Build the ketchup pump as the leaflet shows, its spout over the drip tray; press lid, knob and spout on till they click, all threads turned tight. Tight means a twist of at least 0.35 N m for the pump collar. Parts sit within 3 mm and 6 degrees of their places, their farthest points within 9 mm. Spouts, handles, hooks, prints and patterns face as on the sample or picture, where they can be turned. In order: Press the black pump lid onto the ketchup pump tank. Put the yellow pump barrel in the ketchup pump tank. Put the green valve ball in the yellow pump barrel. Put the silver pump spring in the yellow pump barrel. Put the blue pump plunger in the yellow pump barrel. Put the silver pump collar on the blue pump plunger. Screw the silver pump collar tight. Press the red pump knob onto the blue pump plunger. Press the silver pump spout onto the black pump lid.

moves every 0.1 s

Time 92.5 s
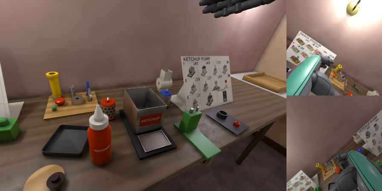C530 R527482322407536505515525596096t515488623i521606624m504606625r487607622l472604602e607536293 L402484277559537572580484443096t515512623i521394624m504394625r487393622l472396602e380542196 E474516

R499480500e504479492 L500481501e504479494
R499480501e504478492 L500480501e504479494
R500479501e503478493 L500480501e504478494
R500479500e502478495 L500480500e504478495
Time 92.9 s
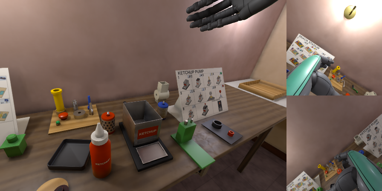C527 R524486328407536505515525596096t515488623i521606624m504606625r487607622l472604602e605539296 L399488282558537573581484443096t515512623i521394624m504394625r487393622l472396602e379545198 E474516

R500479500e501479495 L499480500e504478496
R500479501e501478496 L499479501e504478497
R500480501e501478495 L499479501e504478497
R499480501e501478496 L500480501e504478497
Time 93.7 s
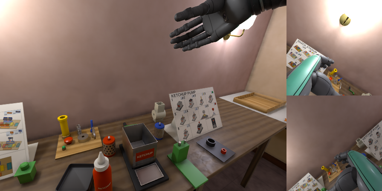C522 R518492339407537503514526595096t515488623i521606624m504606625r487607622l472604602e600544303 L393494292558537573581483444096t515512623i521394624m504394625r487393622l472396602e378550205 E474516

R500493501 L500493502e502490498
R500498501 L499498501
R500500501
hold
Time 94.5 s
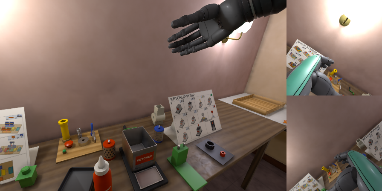C521 R517493340407537504514526595096t515488623i521606624m504606625r487607622l472604602e601543303 L393496293557537573582483445096t515512623i521394624m504394625r487393622l472396602e378550205 E474516

B509482483
B514470472
L507499507499500500500 B518460462
B522452454
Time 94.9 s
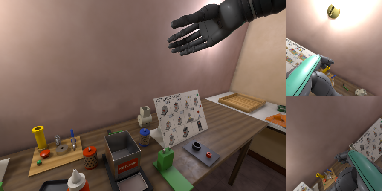C522 R517494340407537504514526595096t515488623i521606624m504606625r487607622l472604602e598543302 L393496293558537573581482445096t515512623i521394624m504394625r487393622l472396602e377550201 E474516

B525446448
B527442445
B527440443
B526441444
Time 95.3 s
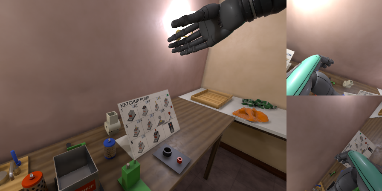C522 R517494340407537504514526595096t515488623i521606624m504606625r487607622l472604602e597543301 L393496293558537573581482445096t515512623i521394624m504394625r487393622l472396602e377550199 E474516

B524445447
B522451453
B519458460
B516468469
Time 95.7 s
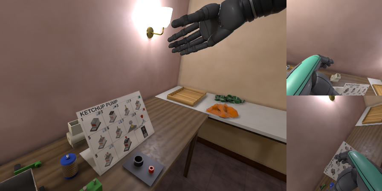C522 R517494340407536503514527595096t515488623i521606624m504606625r487607622l472604602e598543301 L393496293557537573581483445096t515512623i521394624m504394625r487393622l472396602e376550201 E474516

B511479479
B505491490
hold
R496497494
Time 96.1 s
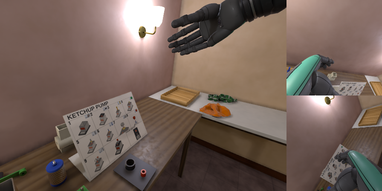C522 R517494340407537503514526595096t515488623i521606624m504606625r487607622l472604602e601543302 L393496293557537573581483445096t515512623i521394624m504394625r487393622l472396602e378550205 E474516

hold
hold
hold
hold
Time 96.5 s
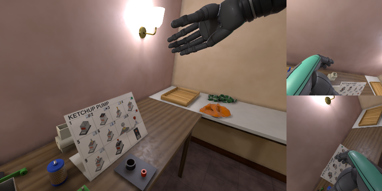C522 R517494340407537504514527595096t515488623i521606624m504606625r487607622l472604602e600543302 L393496293557537573581483445096t515512623i521394624m504394625r487393622l472396602e378550205 E474516

hold
hold
hold
hold
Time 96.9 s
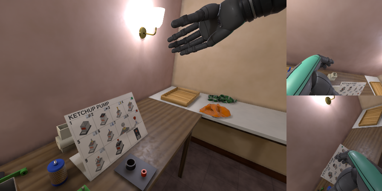C522 R517493340407537504514526595096t515488623i521606624m504606625r487607622l472604602e601543303 L393496293557537573581483445096t515512623i521394624m504394625r487393622l472396602e378550206 E474516

E505503
E525512
E557527
E591544
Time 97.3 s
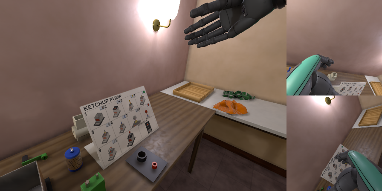C526 R532492337408537516527526593096t515488623i521606624m504606625r487607622l472604602e610542289 L403494307567537565573483434096t515512623i521394624m504394625r487393622l472396602e376548222 E482519

E618557
E630563
E625561
E603550
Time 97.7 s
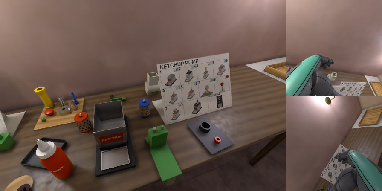C541 R584486307429537560570526567096t515488623i521606624m504606625r487607622l472604602e626536226 L456488347590537522530483406096t515512623i521394624m504394625r487393622l472396602e391543286 E512534

E569534
hold
hold
hold
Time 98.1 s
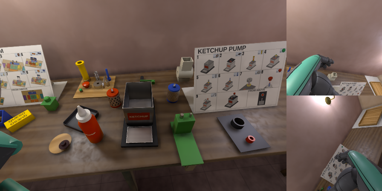C545 R596484292441537572580526553096t515488623i521606624m504606625r487607622l472604602e624534205 L478486353593537506513483402096t515512623i521394624m504394625r487393622l472396602e403541305 E522539

hold
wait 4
Li501500500r500513502l500503502
Li502500500m501500500r501546492l502524507
Lm502500500r502561468l506556494
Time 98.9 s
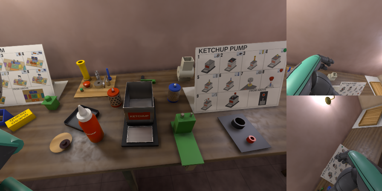C545 R597484292441537572581526553096t515488623i521606624m504606625r487607622l472604602e624534204 L479486353593537506513483402096t515512623i522395624m504394625r488401623l472398603e403541306 E522539

Li502500500r502550450l507561465
Lr501521456l504539454
Lr501505475l502510464
Ll500500488
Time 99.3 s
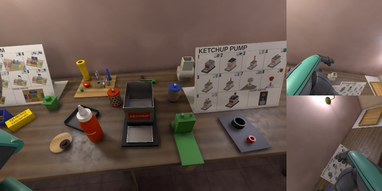C545 R597484292441537572581526553096t515488623i521606624m504606625r487607622l472604602e624534204 L479486353593537506513483402096t515512623i524395624m506394625r489460570l478462565e403541306 E522539

Lt500499500i500503501m500501500r501500496l501499495
L503502499500501501500t500494501i500510501m500507500
L508505498500503502500t500489501i500513501m500512500
L516511497502506505500t500492501i500505500m500512500
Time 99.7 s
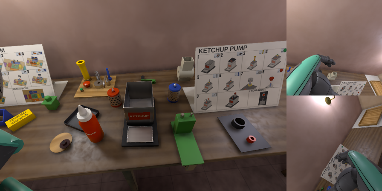C545 R597484292441537572581526553096t515488623i521606624m504606625r487607622l472604602e624534204 L480487353592538504511483402089t515506624i524404626m506400625r490460566l479461560e404541306 E522539

L524518496503509507500t500494500i500503500m500505500l500500499
L532526494504513510500t500497500
L538532493505516512500t500489501i500506500m500503500r500500498l500500498
L540535492506517513500t500498500i500501500m500502500r499500500l500499500
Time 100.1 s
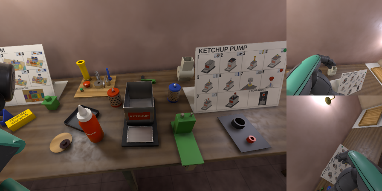C545 R597484292441537572581526553096t515488623i521606624m504606625r487607622l472604602e624534204 L493498350585551491496489401077t515499624i524408626m506406625r490460566l479461559e409544309 E522539

L540536492506517513500
L540536491506517513500r500500501l500500501
L540536491506517513500
L541536491506517513500
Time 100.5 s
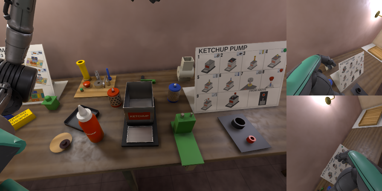C545 R597484292441537572581526553096t515488623i521606624m504606625r487607622l472604602e624534204 L509515346569568476472495404076t515498624i524408626m506408625r490460566l478461560e417547313 E522539

L541536491506516513500
L541537491507516513500
L541536490507517513500
L541536490506517512500
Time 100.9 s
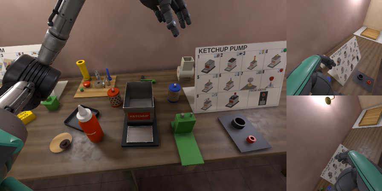C545 R597484292441537572581526553096t515488623i521606624m504606625r487607622l472604602e624534204 L526531341547582469450496414076t515499624i524408626m506408625r490460566l478461560e430549317 E522539

L541537490506516512500
L541537490508516510500
L540536489511516507500
L540537489513516505500
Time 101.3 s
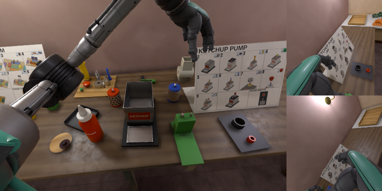C545 R597484292441537572581526553096t515488623i521606624m504606625r487607622l472604602e624534204 L542547337526592470431496428076t515499624i524408626m506408625r490460566l478461560e443551319 E522539

L539538489515516503500
L539538488515516502500
L539537488515516501500
L539537488514517501500e522508496
